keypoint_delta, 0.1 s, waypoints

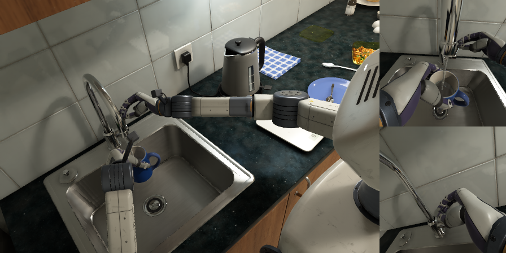R -306 644 735, -87 43 -23, -34 -20 92, 5, tips 15 38 123, 23 57 125, 6 58 124, -10 43 56, -22 42 51. L -255 691 569, 34 78 53, 84 0 -54, 71, tips 15 -1 125, 21 -86 126, 4 -87 126, -13 -83 122, -27 -84 110. Base. Camera 1691, -9 70 71, 99 12 0

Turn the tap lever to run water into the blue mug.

R500500499500500503503502493t504516494i498491496m500489495r500499500l500500500 L500497499487501506514501492t500472500i499521498m501511498r501506499l500499500 B500501500
